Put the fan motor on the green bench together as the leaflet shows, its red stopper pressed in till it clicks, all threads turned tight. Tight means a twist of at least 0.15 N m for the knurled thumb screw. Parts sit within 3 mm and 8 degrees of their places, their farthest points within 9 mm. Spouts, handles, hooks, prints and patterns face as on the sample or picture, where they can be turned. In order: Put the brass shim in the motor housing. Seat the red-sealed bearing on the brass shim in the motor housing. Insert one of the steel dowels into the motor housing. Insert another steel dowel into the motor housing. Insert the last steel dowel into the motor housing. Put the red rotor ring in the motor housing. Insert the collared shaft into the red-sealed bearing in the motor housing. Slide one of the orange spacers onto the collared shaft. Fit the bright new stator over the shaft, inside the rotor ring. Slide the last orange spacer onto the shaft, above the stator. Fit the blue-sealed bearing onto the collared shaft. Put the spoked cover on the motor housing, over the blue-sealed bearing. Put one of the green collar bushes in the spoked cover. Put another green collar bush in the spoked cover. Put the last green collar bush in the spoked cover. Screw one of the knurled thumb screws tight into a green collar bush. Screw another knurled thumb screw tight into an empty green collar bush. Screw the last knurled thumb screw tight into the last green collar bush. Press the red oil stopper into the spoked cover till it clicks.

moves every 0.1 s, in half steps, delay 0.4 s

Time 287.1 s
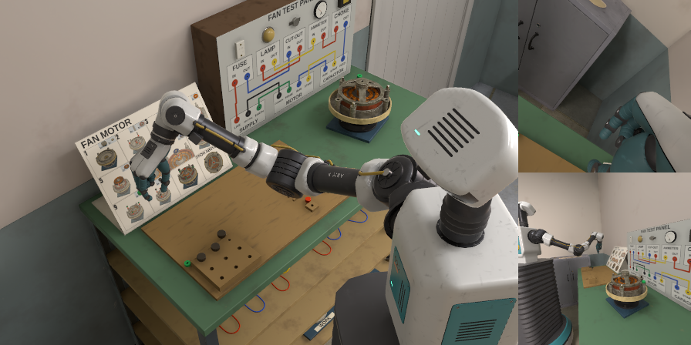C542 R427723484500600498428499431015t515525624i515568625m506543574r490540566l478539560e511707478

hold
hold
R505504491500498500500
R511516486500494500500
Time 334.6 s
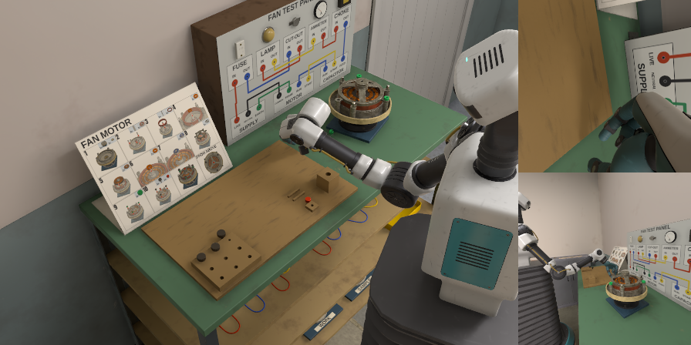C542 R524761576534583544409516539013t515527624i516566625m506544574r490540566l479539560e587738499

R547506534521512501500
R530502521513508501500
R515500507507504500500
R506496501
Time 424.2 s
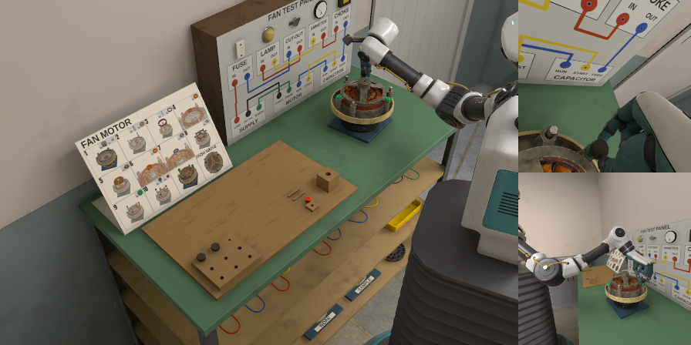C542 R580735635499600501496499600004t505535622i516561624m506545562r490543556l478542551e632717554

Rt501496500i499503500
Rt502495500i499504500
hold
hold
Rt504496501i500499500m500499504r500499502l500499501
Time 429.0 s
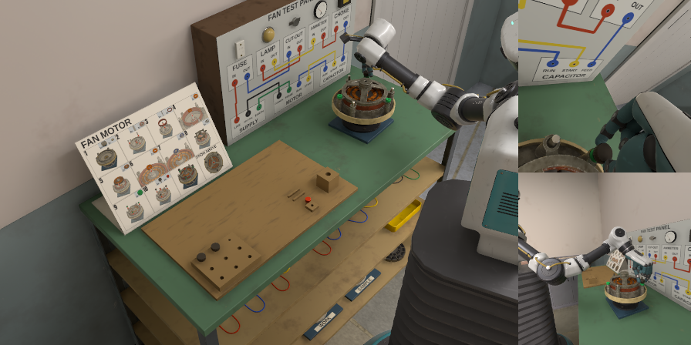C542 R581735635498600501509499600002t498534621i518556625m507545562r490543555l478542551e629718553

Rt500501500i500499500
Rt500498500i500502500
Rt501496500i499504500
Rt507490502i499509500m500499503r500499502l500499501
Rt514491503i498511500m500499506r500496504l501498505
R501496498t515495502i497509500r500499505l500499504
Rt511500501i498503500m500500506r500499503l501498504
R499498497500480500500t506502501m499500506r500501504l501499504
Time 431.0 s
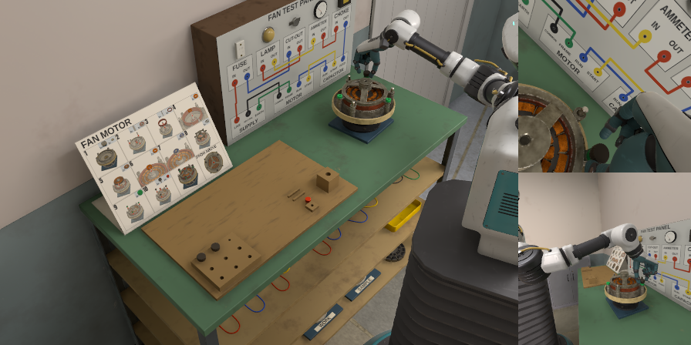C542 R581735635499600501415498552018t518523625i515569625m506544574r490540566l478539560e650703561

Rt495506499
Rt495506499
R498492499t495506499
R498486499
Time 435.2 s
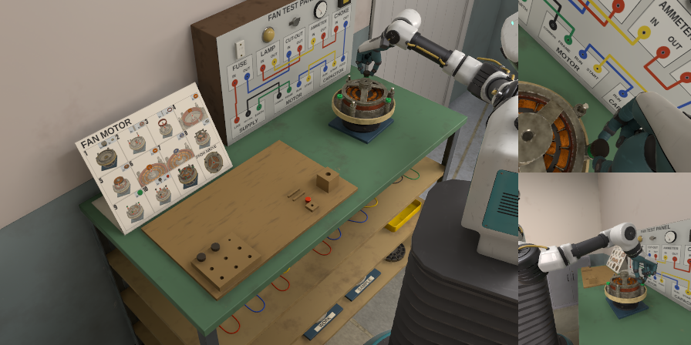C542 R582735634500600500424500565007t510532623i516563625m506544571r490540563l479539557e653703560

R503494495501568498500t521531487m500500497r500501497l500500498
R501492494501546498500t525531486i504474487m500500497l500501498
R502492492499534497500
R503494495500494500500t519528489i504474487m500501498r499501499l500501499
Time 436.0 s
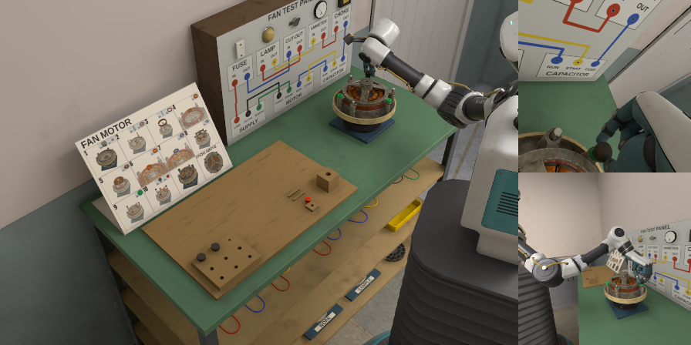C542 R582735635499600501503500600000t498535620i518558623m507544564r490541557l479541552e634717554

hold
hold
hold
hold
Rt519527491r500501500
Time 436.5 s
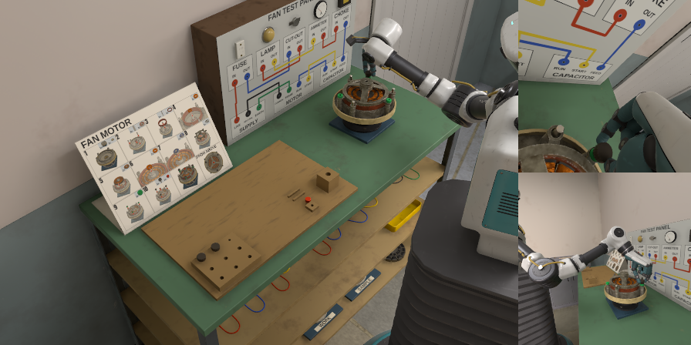C542 R582735635499600501495499600002t497535620i518558624m507545563r490543556l478542551e637716554

Rt519524492i503478489m500500501r500500501l501499501
Rt515510499i500491497m500499505r500498503l500500503
Rt512497502i498506501m500498506r500498506l501498507
Rt511493503i498510502m500499506l501498507
Rt514491503i498511501
Rt517493503i499508501m500500502r500500502l500499503
Rt513496501i499502500m500500502r500500502
Rt504500500i500499500m500500502r500500502
R499496497500478500500t498502500m500500502r500500502
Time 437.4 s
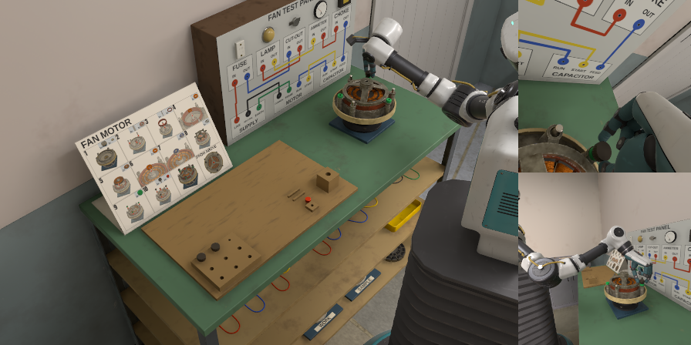C542 R583735634499600501495499600011t505529623i515565625m507543570r490541562l479540558e637716554

R501496498500446500500m500500502r500500502
R504496498502420501500t498501500
R504496498502412501500
R502494497502412501500t499500500
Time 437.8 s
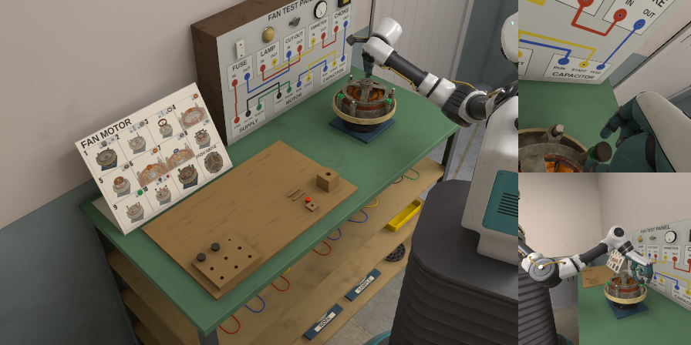C542 R582735634499600500494499600017t518524624i515569625m507543572r490540564l479539560e636716554

R499494497500414500500
R498494499500416500500
R498494499502418501500t499501500
R498496499502430501500
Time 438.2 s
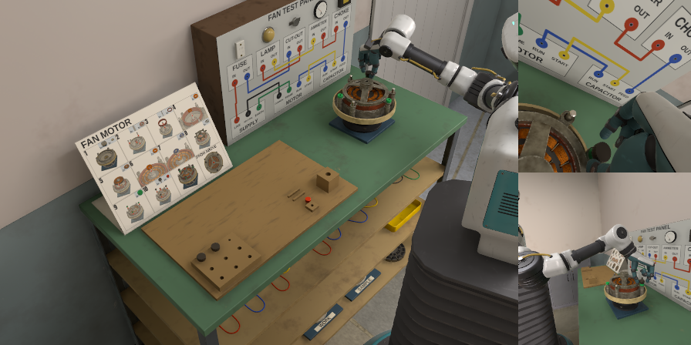C542 R583735635499600501450499587016t516525625i515569625m507543573r490540566l479539560e651708558

R499496497502460501500t498502499
R499496497500486500500
Rt497503499
Rt497504499
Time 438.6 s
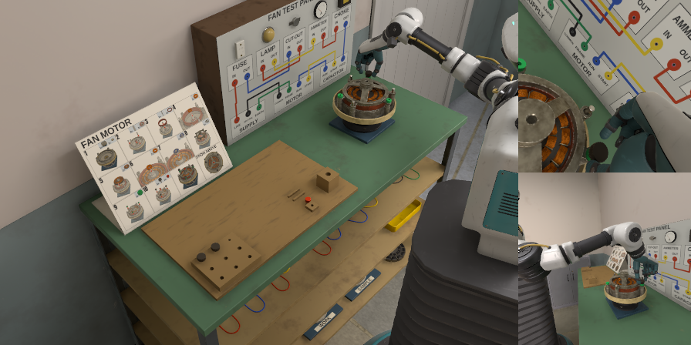C542 R583735635499600501408499539017t516524625i515569625m507543574r490540566l479539560e651702561

hold
Rt496504499
Rt496505499
hold
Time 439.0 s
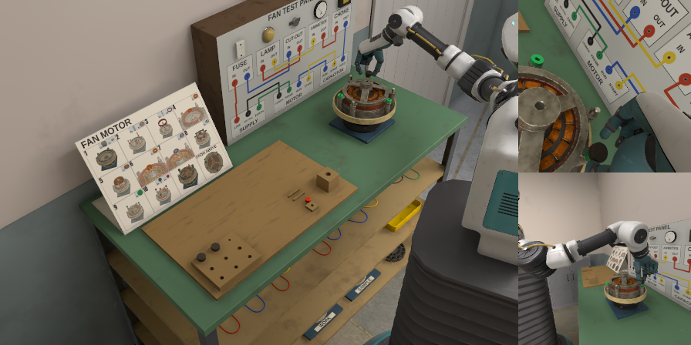C542 R582735635499600501404499528017t516523624i515569625m507543574r490540566l479539560e646701562

hold
Rt496505499
hold
Rt496506499
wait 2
Rt496506499
R499494497
R499488497t496506499
R500480500
R500468500t497506499
R499460497t498507498
R499464494t500505499
R500474496t503497500
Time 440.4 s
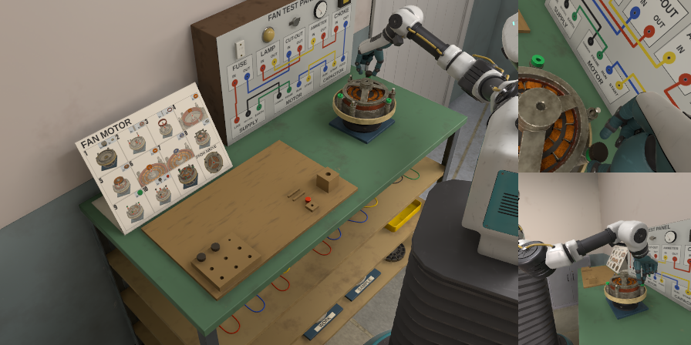C542 R583734634499600500404499528016t514525625i515569625m507543574r490540566l479539560e647701562

Rt503495501
hold
hold
hold
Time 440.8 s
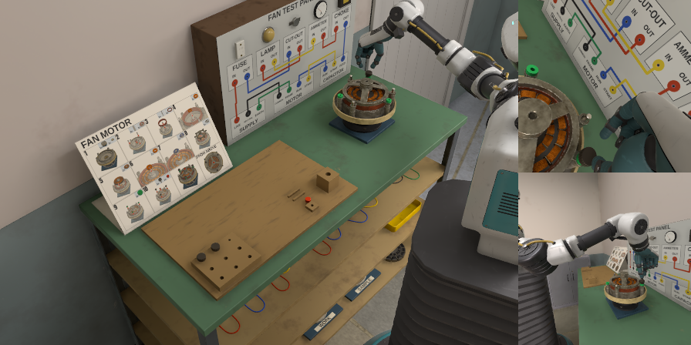C542 R582728635499600501404499528010t512531623i515569625m507543574r490540566l479539560e646699563

hold
R506502494
R511510493
R511518493498500499500
R508522495
R502524497
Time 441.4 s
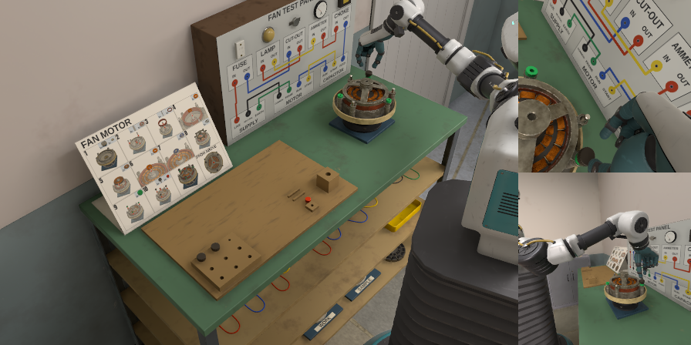C542 R582727635499600501404499528015t515526624i515569625m507543574r490540566l479539560e646699563

R499520497
R499510497
hold
hold
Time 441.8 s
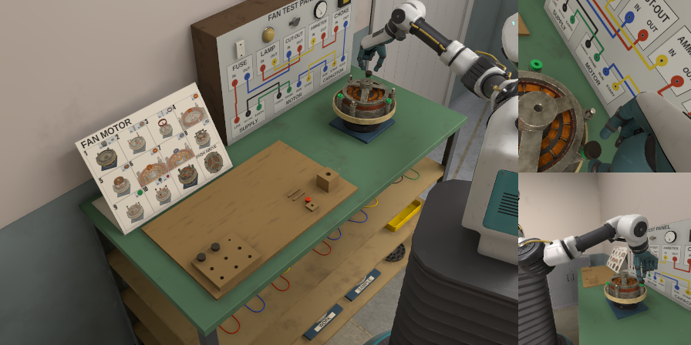C542 R584731634500600500404500528015t515526624i515569625m507543574r490540566l479539560e648699563

hold
R501494494t500505500i500495500
R502494492
Rt500505500i500495500
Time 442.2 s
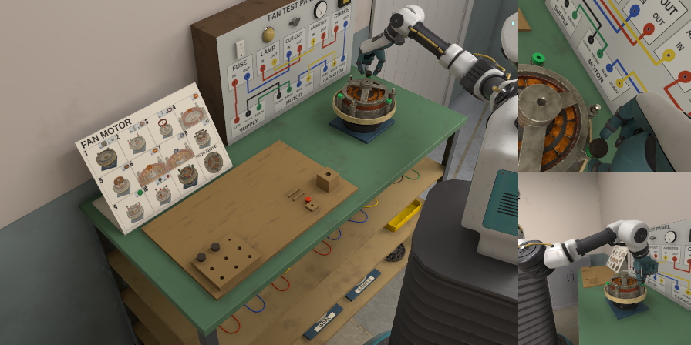C542 R584734635500600500404500528015t515526624i515569625m507543574r490540566l479539560e648700562

R503496495500506500500t501500500i500499500
R502498497500532500500t502511497i502486496m500500499r500500499l500500499
R502498497500560500500t503524491i505474490m500500497r500500497l501500497
R503496495500576500500t504533485i506466484
R501496494500582500500m500500497r500500497l501501497
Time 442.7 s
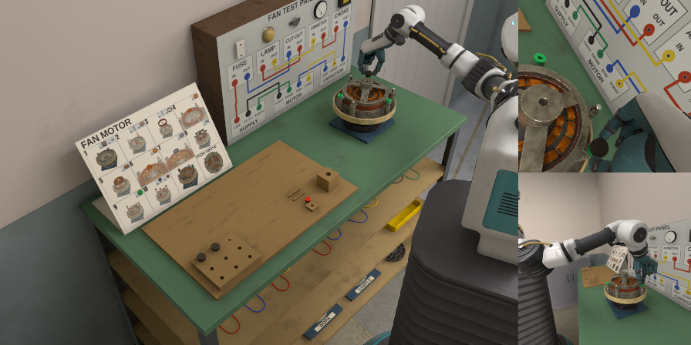C542 R584734634500600500404500528010t514530624i515566626m507543574r490540566l479539560e649700562

R501496494502582501500t507530486i503467484m500500497r500500497l501500497
R504494498501586498500t511530486m500500497l500500498
R506494499501586498500t515530487m500500497r500500497l500500498
R504494498500588500500t519531486i503470485m500500497l500500498
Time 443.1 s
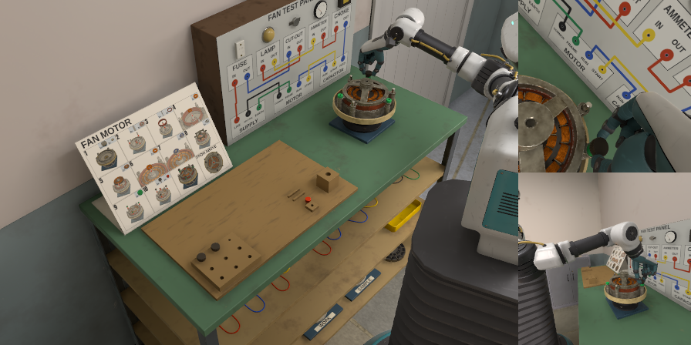C542 R584734634500600500419500559006t512533623i519564625m507543571r490540563l479539558e656700561

R502494497501586498500t523532486i503473487m500500497r500501497l500501498
R501494494499586497500
R501492491499570497500t527531486m500501498l500501498
R501492491499548497500t518527489i502474486r499501498
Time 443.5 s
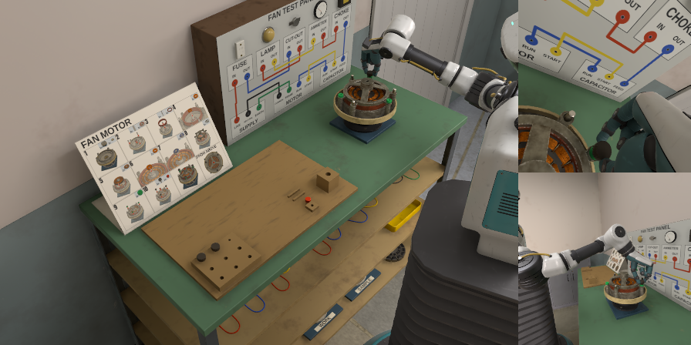C542 R584735634499600500465500594003t502533622i518560624m507543567r490540560l479539555e650710557

R502492492499534497500
R503494495500494500500
Rt523526490i502477487m500501499r500502499l500501499
hold
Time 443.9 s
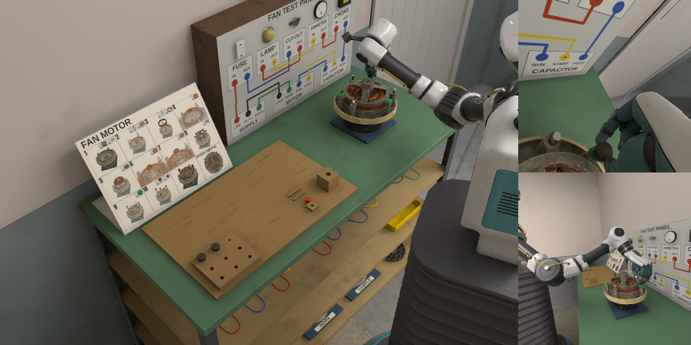C542 R584735634499600500520500598000t498537620i519558624m507544564r490541558l479540552e630718553

hold
hold
Rt525527490
hold
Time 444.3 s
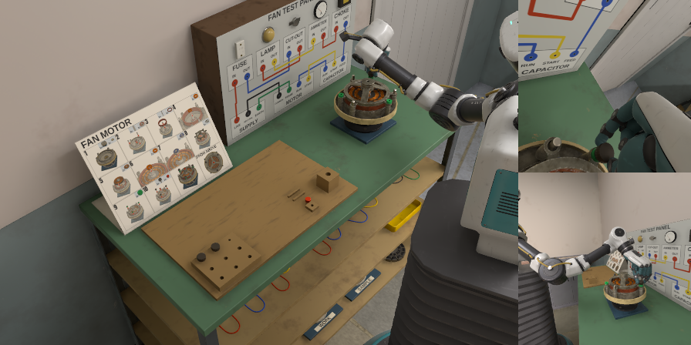C542 R584735634499600501524499597000t494537619i519556623m507545563r490542556l478541551e628718552

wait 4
Rt518519496i501484493
Rt504504500i500496499
Rt500498500i500501500
Rt500497500i500503500
Rt504491501i500507500m500500501r500499501l500500501
Rt513490504i498511501m500499505r500498504l500499503
Rt517493504i498512501m500498507l501497504
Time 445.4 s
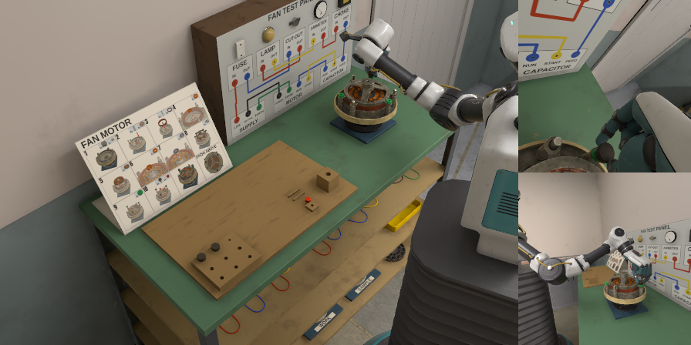C542 R584735634499600501524499597000t494536619i518556624m507545563r490543555l478542550e628718552

Rt514497503i497506501m500498508r500498506l500499504
R499496497500488500500t508500502i498500501m499500506r500500504l500500502
R499496497500458500500t505501501r500500503l501500502
R501496498502430501500m500500502r500500502l501500502
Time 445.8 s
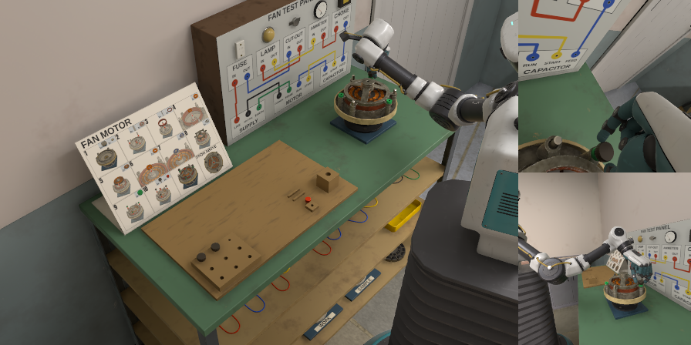C542 R584735634499600501524499597012t498528621i518564624m507545564r490542557l478541552e628718553

R504496498502416501500r500500502
R502494497500412500500t501500500i500499500m500500501r500500502l500500502
R499494497500412500500r500500502
R499494497502414501500l500500502
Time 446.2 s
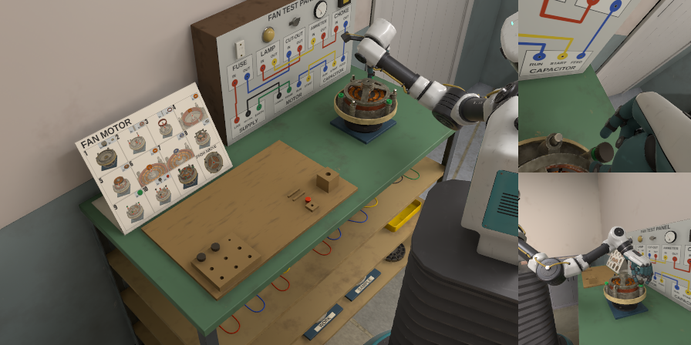C542 R584735634500600500513500599016t513525624i515570626m506543573r490541563l478540556e632717553

R501494498502416501500
R502494501500418500500l500499501
R502496501499420502500
R500496500501422503500t497502499
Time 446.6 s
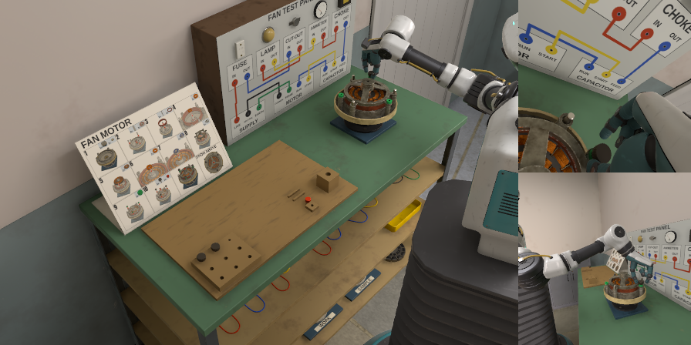C542 R584735634500600500454500589016t516525625i515569626m506543574r490541565l478540558e652708558

R500496500502444501500t495503499l501500500
R497496498t495503499
R499494497500492500500t495504499
Rt494505499
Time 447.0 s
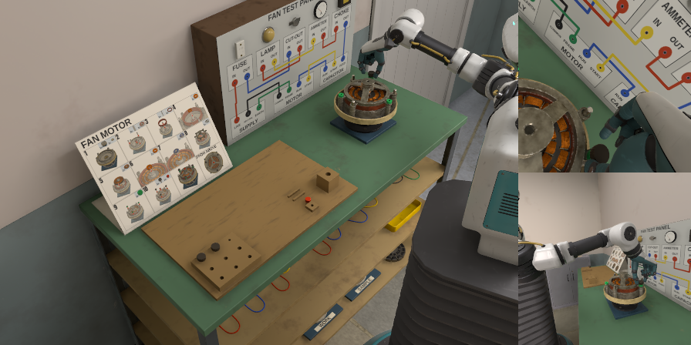C542 R584735634500600500414500551017t519524625i515569626m506543574r490541566l478539560e655700561

hold
R500496500t494505499
Rt494506499
R498494499
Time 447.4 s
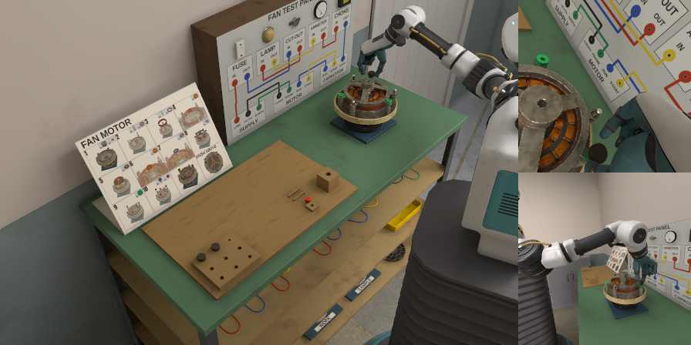C542 R584735634499600500404499528018t517523625i515569626m506543574r490541566l479539560e649700562

R498488499
R500478500t494507498
R500466500t494507498
R498460499502500501500
R498466496t501502500
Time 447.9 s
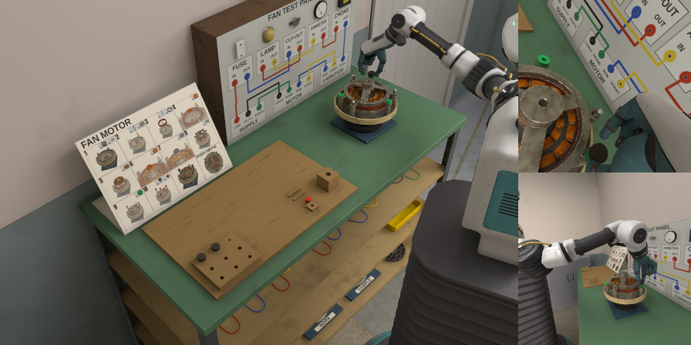C542 R584735634499600500404499527017t516523625i515569626m506543574r490541566l479539560e649700562

R500476496t504497501
R501486494
R502492497t503497501
hold
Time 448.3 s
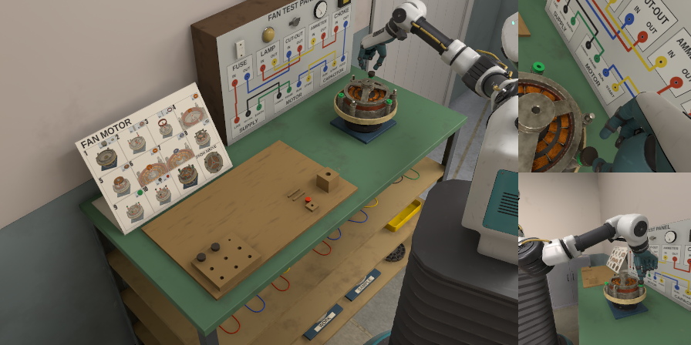C542 R584730634499600500404499527012t510529623i515569626m506543574r490541566l479539560e649698563

hold
R506504494
R511512493501500498500
R513520494
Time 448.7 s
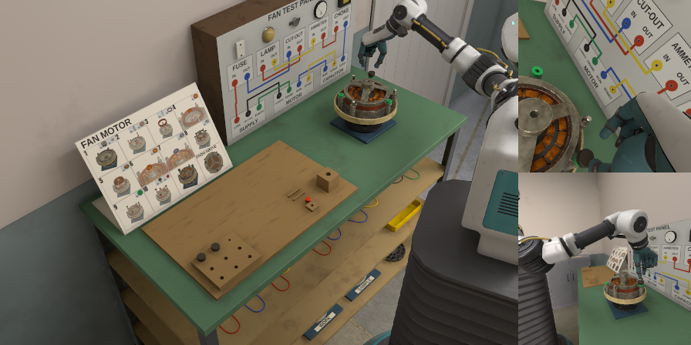C542 R584727634499600501404499527015t514526624i515569626m506543574r490541566l479539560e649697563

R508524495
R505522496
R500520496
hold
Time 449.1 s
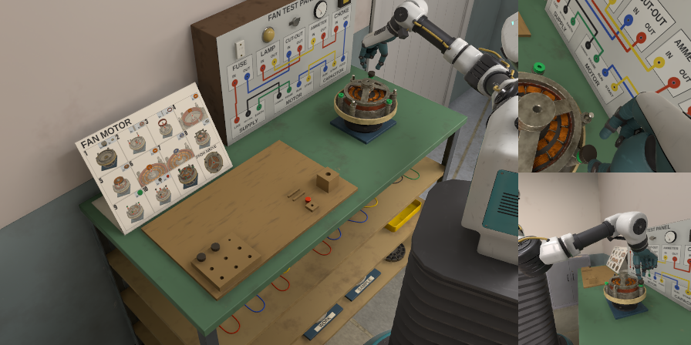C542 R585729634499600501404499527015t515526625i515569626m506543574r490541566l479539560e651697563

R500502496
hold
hold
hold
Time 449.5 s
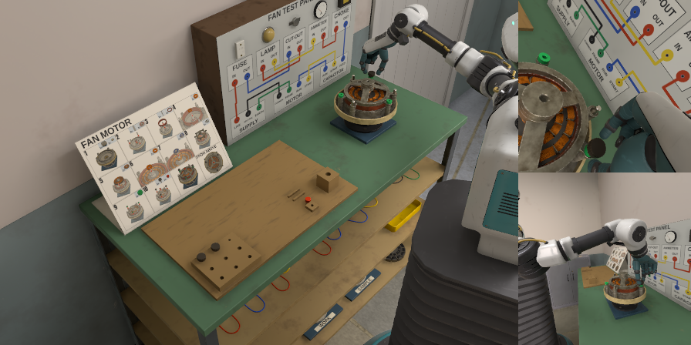C542 R586734634500600501404499527015t515526625i515569626m506543574r490541566l479539560e652698562

R501496494t500506500i500494500
hold
R501496494t500506500i500494500
R500496496500506500500t500502499i500497499
R502496497500532500500t502514496i502484495m500500499r500500499l500500499
R502496497500558500500t504527490i505473489m500500497r500500497l500500497
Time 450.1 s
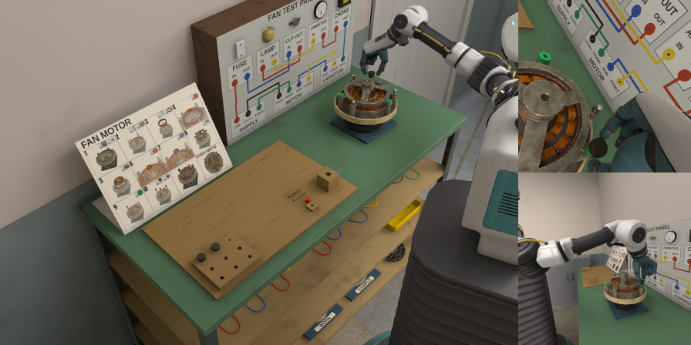C542 R586734634500600501404500527015t515526625i515569626m506543574r490541566l479539560e653699562

R503496495500572500500t505535484i507466483
R501496494499576502500m500500497r500500497l501500497
R500496493500580500500t507533485i501465483m500500497r500500497l501501497
R502496497500584500500t512532485i505466484m500500497
